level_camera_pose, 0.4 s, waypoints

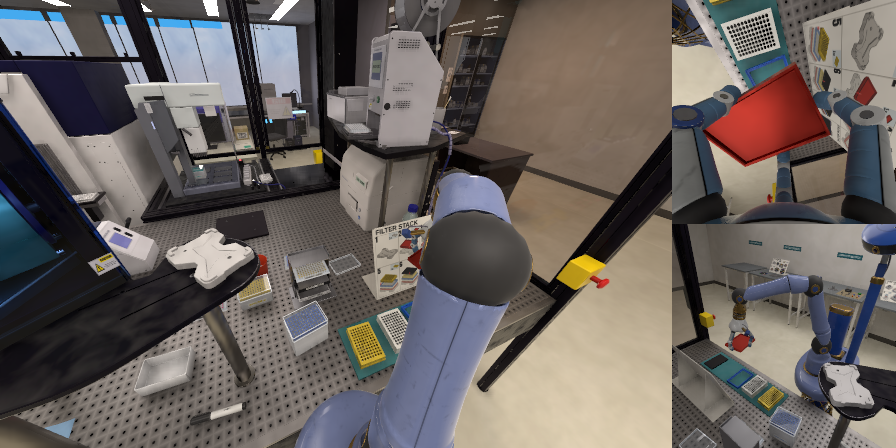R 278 463 493, 4 99 12, 41 -12 90, 95, tips 0 -61 146, 40 22 146, -52 29 147. Base. Camera 763, 0 57 82, 100 0 0
R569616373504599512541488590095t500500500i500500500m500500500 B500500500

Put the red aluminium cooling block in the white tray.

R549596367502599514532486594079t500522499i489491498m521477496
